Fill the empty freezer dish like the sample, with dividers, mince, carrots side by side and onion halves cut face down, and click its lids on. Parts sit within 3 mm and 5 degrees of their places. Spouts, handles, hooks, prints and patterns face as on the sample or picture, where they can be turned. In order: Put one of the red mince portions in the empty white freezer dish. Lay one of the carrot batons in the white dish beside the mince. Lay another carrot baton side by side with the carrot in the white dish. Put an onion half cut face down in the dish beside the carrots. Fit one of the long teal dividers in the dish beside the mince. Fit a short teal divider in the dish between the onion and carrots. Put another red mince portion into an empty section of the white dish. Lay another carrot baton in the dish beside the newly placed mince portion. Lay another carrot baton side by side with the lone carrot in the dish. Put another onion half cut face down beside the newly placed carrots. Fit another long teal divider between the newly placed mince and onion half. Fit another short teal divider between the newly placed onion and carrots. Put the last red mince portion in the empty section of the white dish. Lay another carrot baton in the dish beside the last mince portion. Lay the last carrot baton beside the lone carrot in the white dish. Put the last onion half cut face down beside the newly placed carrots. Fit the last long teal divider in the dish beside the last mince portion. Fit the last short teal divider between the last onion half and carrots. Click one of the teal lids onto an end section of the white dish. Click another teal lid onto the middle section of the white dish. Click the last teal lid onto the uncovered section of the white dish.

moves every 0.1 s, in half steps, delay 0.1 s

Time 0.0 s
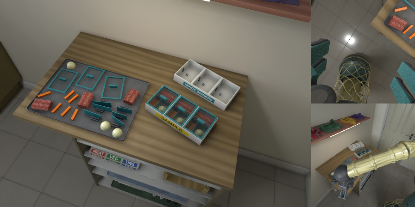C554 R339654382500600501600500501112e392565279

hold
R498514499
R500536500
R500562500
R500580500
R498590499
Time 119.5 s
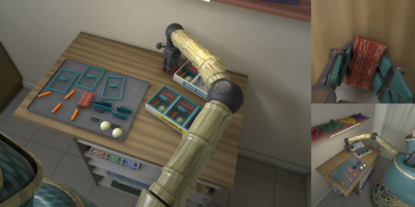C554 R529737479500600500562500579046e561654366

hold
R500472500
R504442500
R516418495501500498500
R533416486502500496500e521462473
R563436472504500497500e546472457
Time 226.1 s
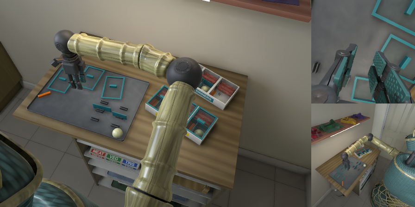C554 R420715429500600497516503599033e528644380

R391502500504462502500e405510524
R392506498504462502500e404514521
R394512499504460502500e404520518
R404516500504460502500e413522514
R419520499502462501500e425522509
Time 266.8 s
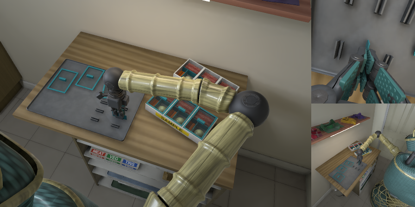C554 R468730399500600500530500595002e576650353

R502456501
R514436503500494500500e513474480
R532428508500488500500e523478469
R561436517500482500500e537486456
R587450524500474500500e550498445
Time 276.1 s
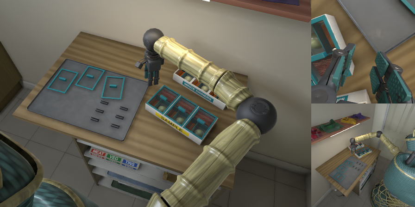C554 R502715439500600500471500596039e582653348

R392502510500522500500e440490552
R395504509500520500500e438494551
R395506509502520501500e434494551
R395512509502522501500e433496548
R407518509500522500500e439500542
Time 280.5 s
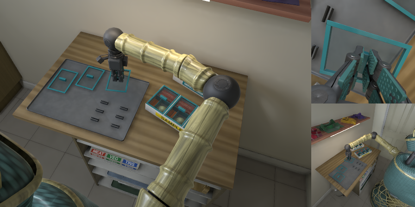C554 R467717442500600500510500599010e557649368

R610478494500514500500e567494448
R612488495498514499500e565500447
R615494494498514499500e564504446
R615498494500514500500e562508445
R612500495500514500500e556508446
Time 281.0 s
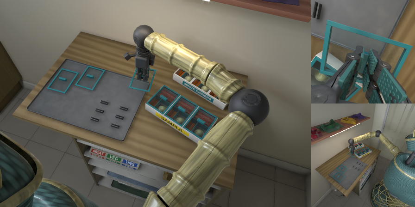C554 R497713441499600500523500597010e576648353

R612500495498514499500e551508448
R612500495499514497500e545506450
R610500494501514498500e544508449
R610498494500514500500e540508451
R612498495500514500500e538508450
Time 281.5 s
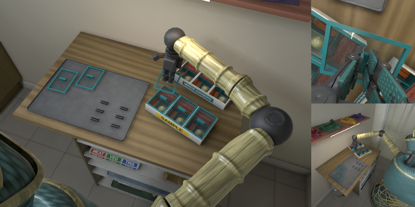C554 R528713439499600500536500593010e590651339

R610498494501514498500e534508455
R610500494501514498500e532514458
R610500494500514500500e529512459
R615500494498514499500e525512461
R612500495499514497500e522510464
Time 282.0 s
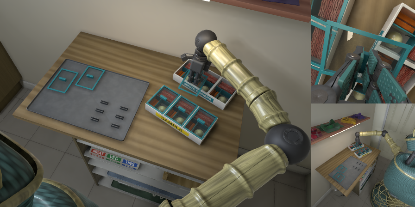C554 R559713438499600500548501588010e599654326

R610502494501514498500e519508469
R608502495501514498500e517506468
R599502494501514498500e513506475
R586506497501512498500e510508481
R565508497500510500500e507508492
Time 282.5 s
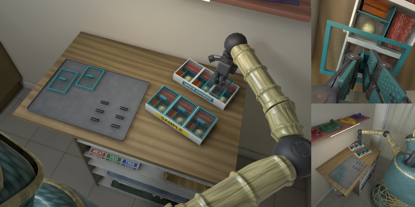C554 R588714436499600500559500581010e604656318

R547508498e505508491
R523504499501504498500
hold
hold
hold
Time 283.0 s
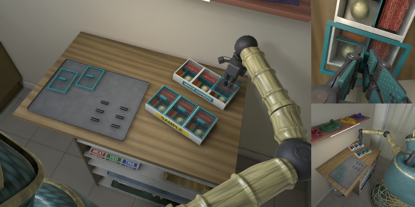C554 R596716436499600500563500578010e606658316

hold
hold
R497498501
hold
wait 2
R497516501
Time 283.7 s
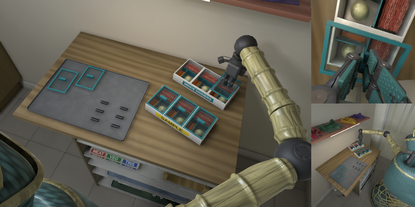C554 R596716436499600500563500578010e606658316

R497534501
R497538501
R498532499
R498520499
R498510499
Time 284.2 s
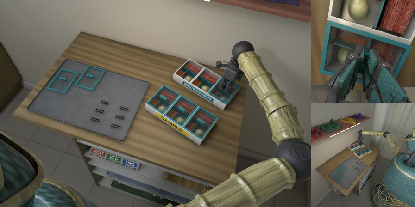C554 R596724436499600500563500578010e606660317

hold
hold
R498510499
R498518499
R498526499
R498534499e503518499
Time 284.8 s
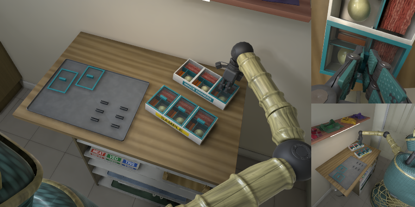C554 R596725436500600501563500578010e606660317

R498540499
R497546501
hold
R497544501497498501500
R497534501
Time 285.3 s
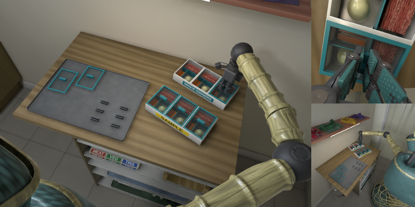C554 R596725436500600501563499578010e606661317

R497522501
R497510501
R497500501
R497494501
R497490501
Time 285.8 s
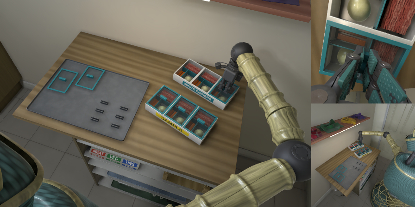C554 R596725436500600501562499578010e606660317

R498490499
hold
hold
R498494499
R498498499500500500514
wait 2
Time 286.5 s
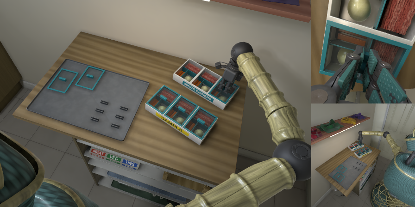C554 R596725436500600501562500578011e606660317

hold
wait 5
R498502499
hold
hold
R500482500e500500500
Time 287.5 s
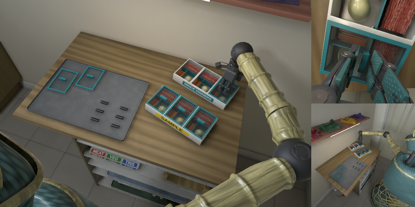C554 R596725436500600501562500578025e606660317

R494462499e500496500
R467458503
R434466508500498500515
R409480512498494499500
R395488514498494499500e482488529
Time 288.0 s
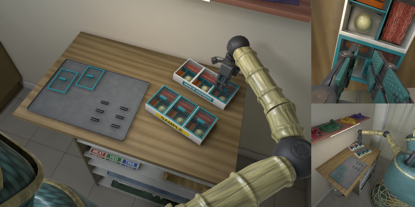C554 R587717437500600501561500579034e605658318

R393494513499494502500e481496535
R393496513499494502500e478494536
R390496513500494500500e476488537
R388498514500492500500e473492542
R390498513499492502500e470490543
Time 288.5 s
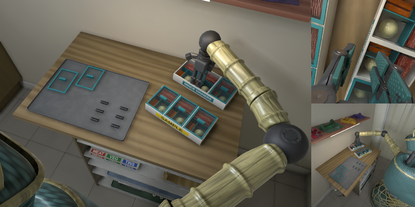C554 R558716441500600500557500583040e599655327

R395500514499494502500e467488544
R392498514502494501500e466492545
R390498513502494501500e463492548
R390500513500494500500e460494549
R393500513500494500500e454492552
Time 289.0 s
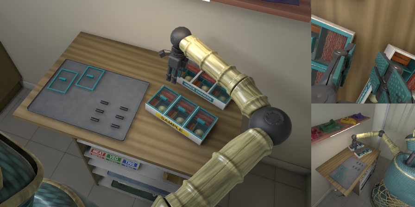C554 R529716445500600500551500586040e590652339

R393500513499492502500e452492551
R393500513499492502500e449494552
R392498514500494500500e447496551
R392500514500494500500e443494551
R392500514502494501500e438492551
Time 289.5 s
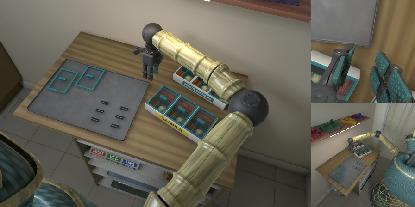C554 R500716448500600500546500589040e576650354

R395500514502494501500e438494548
R393498513500494500500e436498547
R393498513500494500500e431498547
R390500513500492500500e428498545
R393500513500492500500e427500542
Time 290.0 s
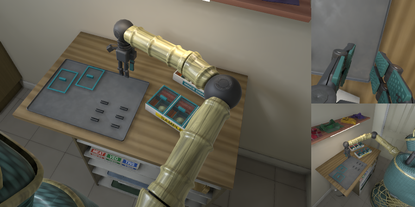C554 R471716452500600500540500591040e558648367

R393500513502494501500e423500542
R392504514502494501500e420500539
R395508514500494500500e419506536
R398512513500494500500e417510535
R407518513502494501500e425512530
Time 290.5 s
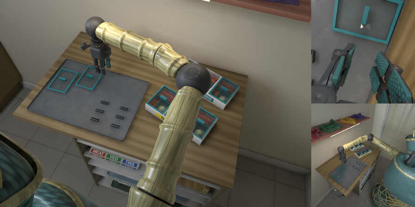C554 R442717456500600500535500594040e536649378

R419520511502494501500e435516524
R440522506502494501500
R460522503
R480512503
R493504501
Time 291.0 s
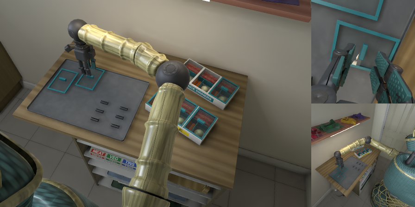C554 R425722458500600500531500595040e519652384

hold
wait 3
R503498499
hold
hold
hold
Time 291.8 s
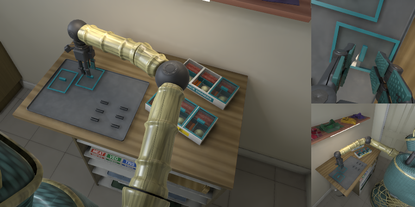C554 R425722458500600500531500595040e519652384

R500524500
R500546500e503526504
R500552500e502532505
R500542500
R498528499
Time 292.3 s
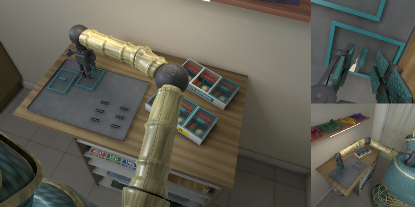C554 R425730458500600500531500595040e519657385

R498514499
R500506500
hold
hold
R501500498500500500461
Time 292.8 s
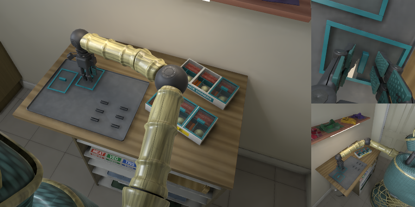C554 R425734458500600501531499595040e519658385

hold
hold
hold
hold
hold
R500480500
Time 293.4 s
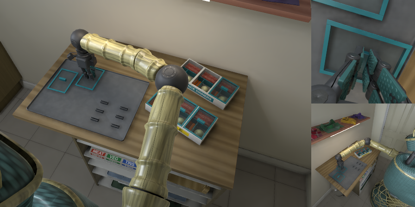C554 R425734458500600501531499595010e519658385

R502456501
R516434500500502500500e514470491
R535426498e530470487
R565436497497504501500e553470478
R590450497497506501500e570474472
